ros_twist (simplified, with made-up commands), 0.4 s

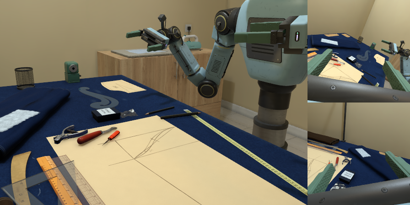R 355 -386 256, 94 32 -7, 33 -87 37, 110. L 366 162 328, 43 -90 -7, -89 -44 14, 110. Camera 879 607 364, -49 -82 -31, -86 51 2

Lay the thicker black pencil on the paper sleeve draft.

right_twist: {linear: {x: 0.000, y: 0.000, z: 0.076}, angular: {x: 0.00, y: 0.00, z: 0.00}}
right_gripper: {position: 0.110}
left_twist: {linear: {x: 0.000, y: 0.000, z: 0.076}, angular: {x: 0.00, y: 0.00, z: 0.00}}
left_gripper: {position: 0.110}
